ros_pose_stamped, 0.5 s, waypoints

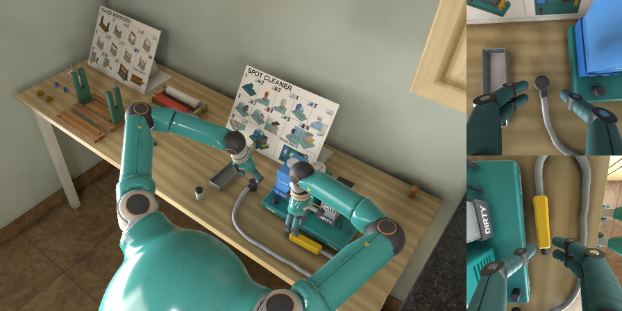R 468 -45 78, 0 -7 -100, -100 -4 0, 25, tips 0 -22 145, 12 20 146, -12 20 146. L 543 205 87, 38 -2 -93, -10 -99 -1, 50, tips 0 34 146, 12 -33 147, -12 -33 146. Base. Camera -340 -430 1219, 56 46 -69, 63 -78 0
right_pose: {position: {x: 0.4683, y: -0.0448, z: 0.0781}, orientation: {x: 0.720, y: -0.693, z: 0.024, w: 0.023}}
right_gripper: {position: 0.0251}
right_thumb: {thumb_x: 0.0000, thumb_y: -0.0218, thumb_z: 0.1455}
right_index: {index_x: 0.0115, index_y: 0.0202, index_z: 0.1463}
right_middle: {middle_x: -0.0115, middle_y: 0.0205, middle_z: 0.1464}
left_pose: {position: {x: 0.5435, y: 0.2051, z: 0.0872}, orientation: {x: 0.980, y: -0.050, z: 0.192, w: 0.002}}
left_gripper: {position: 0.0496}
left_thumb: {thumb_x: 0.0000, thumb_y: 0.0339, thumb_z: 0.1455}
left_index: {index_x: 0.0115, index_y: -0.0326, index_z: 0.1467}
left_middle: {middle_x: -0.0115, middle_y: -0.0329, middle_z: 0.1463}
base: {forward: 0.0000, left: 0.0000, turn_left: 0.000}

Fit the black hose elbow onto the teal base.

right_pose: {position: {x: 0.4702, y: -0.0482, z: 0.0313}, orientation: {x: 0.733, y: -0.679, z: 0.028, w: 0.028}}
right_gripper: {position: 0.0380}
right_thumb: {thumb_x: 0.0000, thumb_y: -0.0278, thumb_z: 0.1454}
right_index: {index_x: 0.0115, index_y: 0.0272, index_z: 0.1462}
right_middle: {middle_x: -0.0115, middle_y: 0.0275, middle_z: 0.1464}
left_pose: {position: {x: 0.5441, y: 0.2057, z: 0.0861}, orientation: {x: 0.980, y: -0.050, z: 0.192, w: 0.002}}
left_gripper: {position: 0.0497}
left_thumb: {thumb_x: 0.0000, thumb_y: 0.0337, thumb_z: 0.1459}
left_index: {index_x: 0.0115, index_y: -0.0327, index_z: 0.1471}
left_middle: {middle_x: -0.0115, middle_y: -0.0330, middle_z: 0.1463}
base: {forward: 0.0000, left: 0.0001, turn_left: 0.000}
